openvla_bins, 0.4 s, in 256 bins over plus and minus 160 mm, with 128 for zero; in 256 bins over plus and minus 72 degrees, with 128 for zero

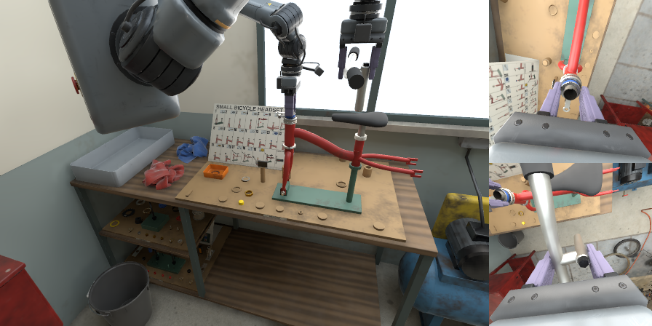R 282 -226 673, 6 86 50, 94 11 -31, 61. L 161 -184 933, 6 86 50, -32 49 -81, 37. Base. Camera 698, -6 -86 -50

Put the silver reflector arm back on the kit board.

128 128 128 128 128 128 138 123 102 114 128 128 128 1 128 128 128
